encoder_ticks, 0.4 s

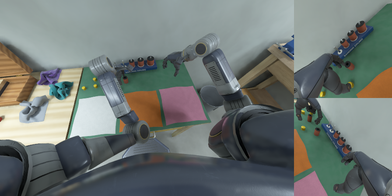R joints 55 58 -61 104 60 -84 2, 506 -210 962, 0 1 -100, 87 49 0, 70, tips 15 4 125, 24 89 125, 6 89 125, -10 40 66, -22 39 59. L joints -58 46 58 104 -31 -89 -22, 517 91 920, -1 0 -100, -99 12 1, 58, tips 15 -12 124, 24 -85 126, 6 -84 125, -10 -40 66, -22 -39 59. Torso joints 551. Base. Head -8 61. Camera 98 -11 1395, 48 -7 -87, -14 -99 0
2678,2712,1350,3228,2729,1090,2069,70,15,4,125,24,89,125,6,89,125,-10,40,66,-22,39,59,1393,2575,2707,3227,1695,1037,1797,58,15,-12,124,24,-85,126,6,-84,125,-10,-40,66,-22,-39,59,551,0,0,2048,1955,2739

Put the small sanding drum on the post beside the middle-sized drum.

2678,2712,1351,3229,2730,1089,2070,70,15,4,125,24,90,125,6,89,125,-10,40,65,-22,39,59,1466,2603,2685,3076,1722,1128,1791,58,15,-10,124,24,-83,125,6,-83,126,-10,-41,66,-21,-39,60,551,0,0,2048,1955,2739
